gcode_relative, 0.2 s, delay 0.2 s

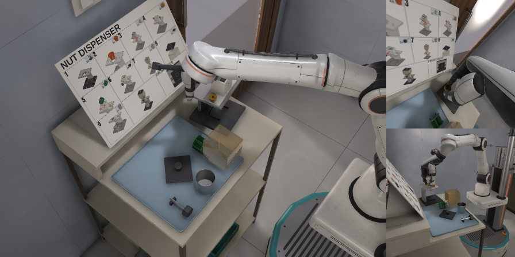R 666 207 190, 9 7 -99, 55 -84 -1, 7, tips 21 48 176, 22 87 178, 9 64 89, -14 60 80, -31 59 72. Camera 114 838 1138, 38 -45 -81, -76 -65 0

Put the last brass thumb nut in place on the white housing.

G91 G1 X-5.8 Y-27.6 Z16.1 A0.3 B-0.2 C7.8 S0.0
